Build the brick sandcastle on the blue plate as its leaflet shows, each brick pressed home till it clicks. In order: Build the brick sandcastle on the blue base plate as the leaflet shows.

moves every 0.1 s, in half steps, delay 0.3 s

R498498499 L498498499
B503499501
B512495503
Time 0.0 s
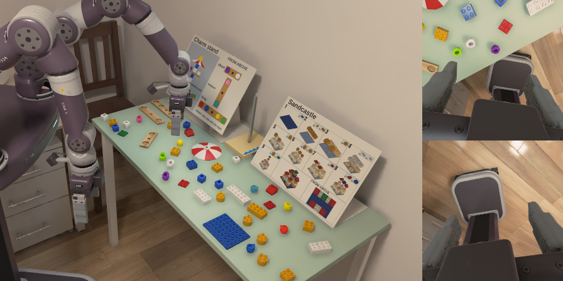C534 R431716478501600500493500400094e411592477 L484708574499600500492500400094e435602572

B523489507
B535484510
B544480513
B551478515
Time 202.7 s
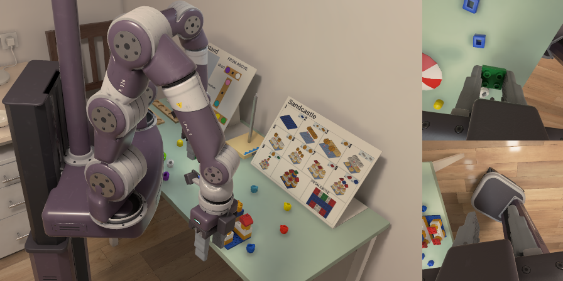C534 R511687419500600500431500428042e472574434 L502733564500600502430501428031e487608557

L567486392496510498500
L567486392496510500500
L568486395496508500500
L566490398496508498500
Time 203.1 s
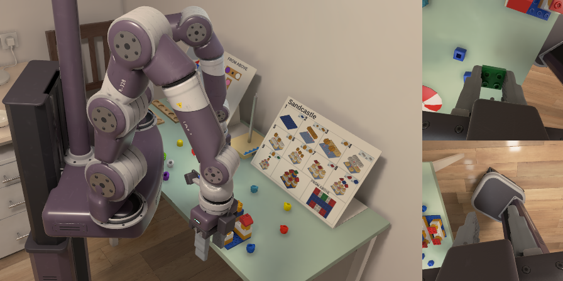C534 R511687419500600500431500428042e472574434 L517730542500600502426501433031e494607541

L560498407496508498500
L541522435496508498500
L521542468496506498500
L508532488
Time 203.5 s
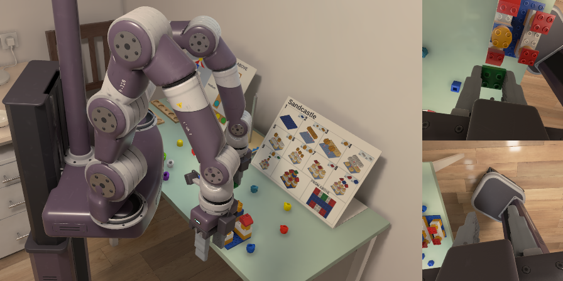C534 R511687419500600500431500428042e472574434 L531728521500600502422501438031e500608528

hold
L499500502
hold
L497502501
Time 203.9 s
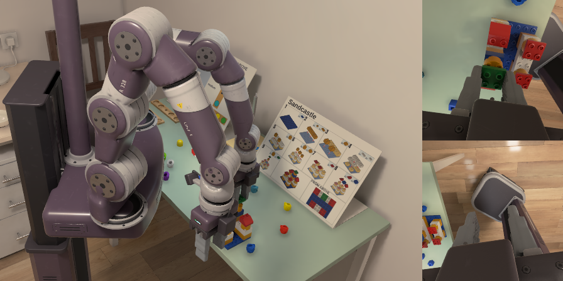C534 R511687419500600500431500428042e472574434 L536734514500600500420500440031e505614522

L497510501501500503500
L496518500
L497518501
L497512501
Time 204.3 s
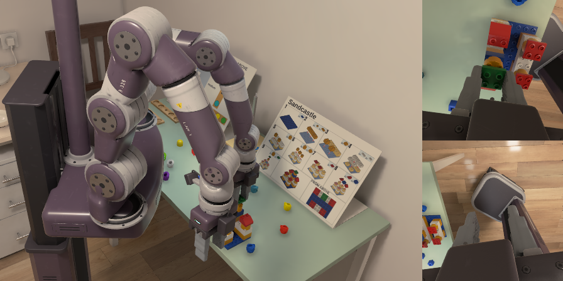C534 R511687419500600500431500428042e472574434 L536735514500600500420500440031e505615522

L497504501
hold
hold
L497506501
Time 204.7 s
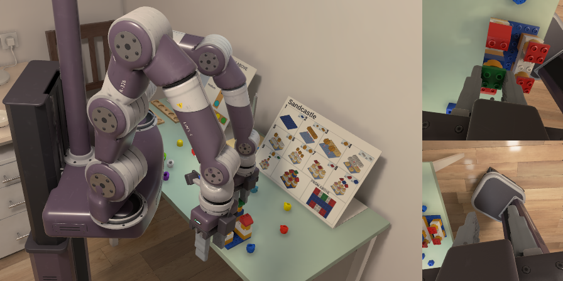C534 R511687419500600500431500428042e472574434 L536738514499600500420499440031e507618522

L497512501
L496516500
L496516500
hold
hold
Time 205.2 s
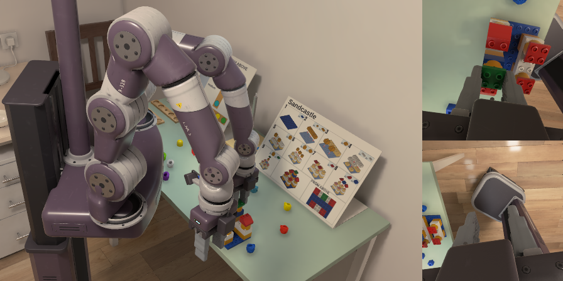C534 R511687419500600500431500428042e472574434 L536739514499600501420500440031e507618522

L497510501500500500500
L497504501
L497502501
L497502501502500501511
hold
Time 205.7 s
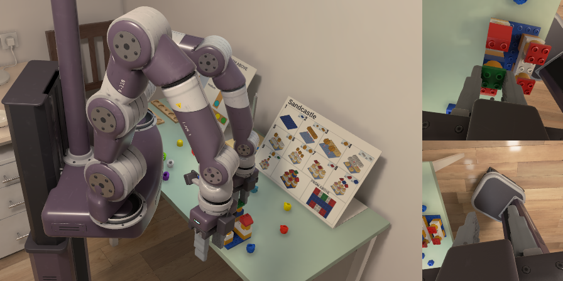C534 R511687419500600500431500428042e473574434 L536739514500600501420500440031e507618521

hold
hold
hold
hold
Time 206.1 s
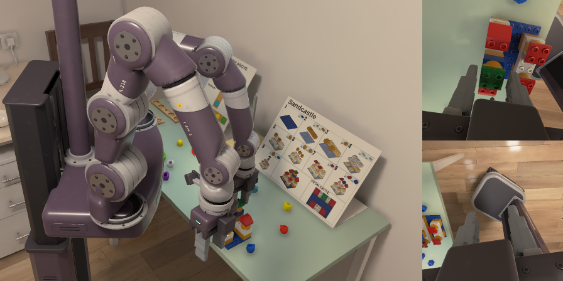C534 R511687419500600500431500428042e472574434 L535739514499600502420500440042e508619521

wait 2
L497498501
L497498503
hold
L497500501
hold
L497494501
L497462501
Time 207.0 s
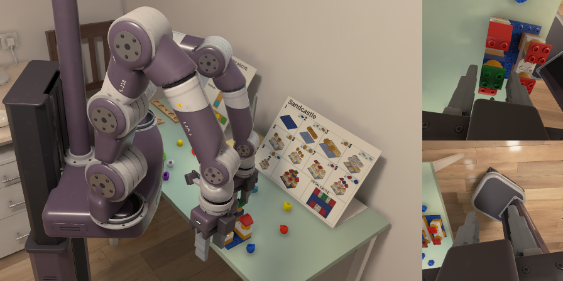C534 R511687419500600500431500428042e472574434 L535739514499600502420501440042e507619521

L494430504
L467418509
L437422517498500499500
L416434521
L410448523
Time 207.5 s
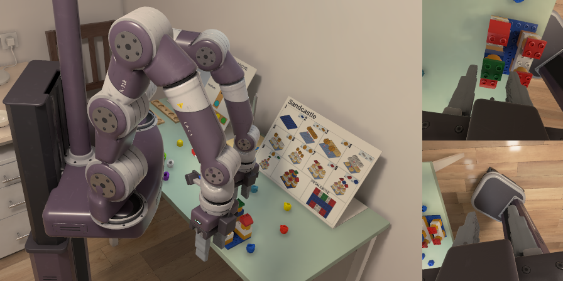C534 R511687419500600500431500428042e472574434 L535732515500600502420501440042e504613522

Re500502500 L421460519499500502500e444452516
Re499502502 L438470515e465460510
L465482510e481476507
Le495492502
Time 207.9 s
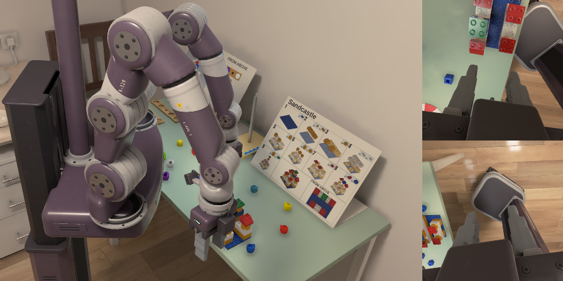C534 R511687419500600500431500428042e473574434 L519717519501600501420501440042e488598526

L497500501499500502500
hold
hold
hold
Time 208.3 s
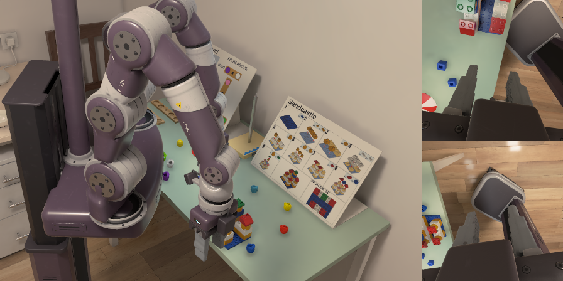C534 R511687419500600500431500428042e472574434 L511713521501600500420501440042e483593528

hold
hold
hold
hold
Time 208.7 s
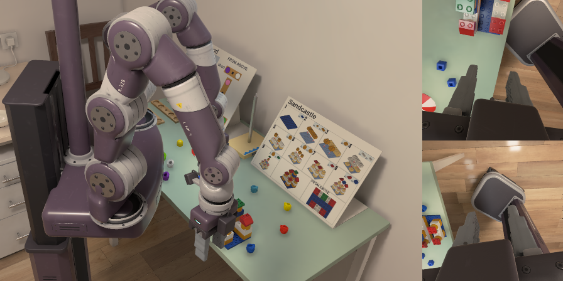C534 R511687419500600500431500428042e472574434 L511713521500600500420500440042e483593528

hold
hold
hold
hold
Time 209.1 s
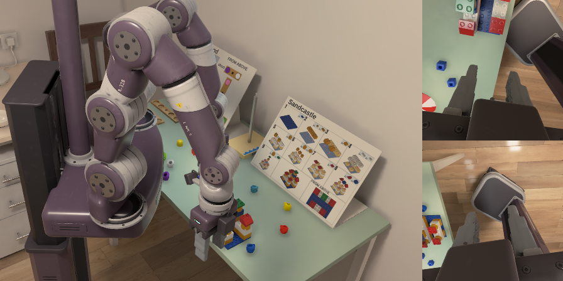C534 R511687419500600500431500428042e472574434 L511713521500600500420500440042e483593528

hold
hold
hold
hold
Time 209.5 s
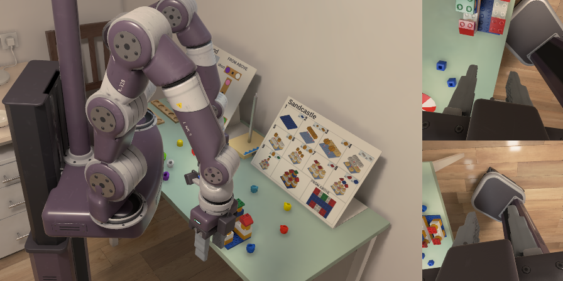C534 R511687419500600500431500428042e472574434 L511713521500600500420500440042e483593528

done
